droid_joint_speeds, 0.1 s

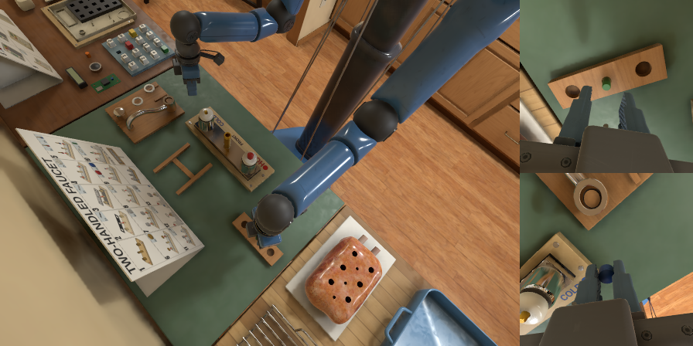R joints 10 7 101 0 -106 19, 473 -287 976, 3 0 -100, -50 -87 -1, 18. L joints -1 34 57 0 -91 -29, 628 206 955, 0 0 -100, -50 -86 0, 34. Torso joints 830. Base. Camera 806 243 1702, -37 -21 -91, -71 69 13

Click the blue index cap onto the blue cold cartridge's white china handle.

[-0.57, 0.17, 0.16, -0.03, -0.33, 0.57, 0.90, 0.00, 0.00, 0.00, 0.00, 0.00, 0.00, 0.63, 0.000, 0.000, 0.000, 0.00]
